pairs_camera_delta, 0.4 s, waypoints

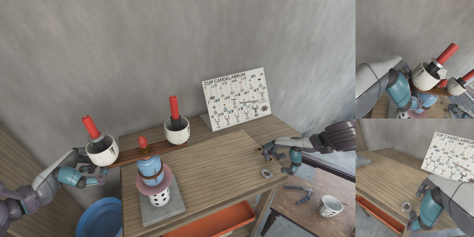R 405 194 668, -20 88 44, -47 -48 74, 33, tips 24 22 136, 24 94 138, 9 55 93. L -199 131 467, 92 6 40, 30 54 -78, 19, tips 24 -30 133, 26 -85 136, 9 -55 78. Camera 652, -10 -80 -59

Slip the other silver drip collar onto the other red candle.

R: position x=-12 y=+21 z=+9 grip=-1 thumb thumb_x=+0 thumb_y=+0 thumb_z=+0 index index_x=+0 index_y=+0 index_z=+0 middle middle_x=+0 middle_y=+0 middle_z=+0 | L: position x=+0 y=+0 z=+0 grip=-15 thumb thumb_x=+0 thumb_y=-9 thumb_z=-3 index index_x=+2 index_y=+12 index_z=-4 middle middle_x=+0 middle_y=+0 middle_z=+0
